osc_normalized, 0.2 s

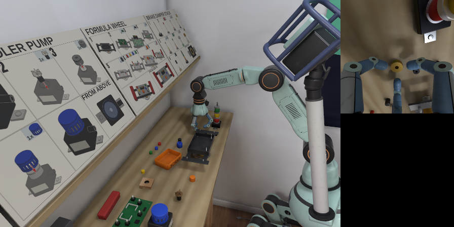R 543 120 19, -2 0 -100, -91 40 2, 44, tips 0 -30 132, 26 15 132, -25 15 133. Base. Camera -139 1116 691, 60 -67 -43, -76 -65 -4

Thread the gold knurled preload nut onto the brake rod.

[-0.001, 0.004, -0.093, 0.006, -0.019, -0.005, 0.38, 0.000, 0.000, 0.000, 0.000, 0.000, 0.000, 0.000, 0.000, 0.000, 0.000, 0.000, 0.000]
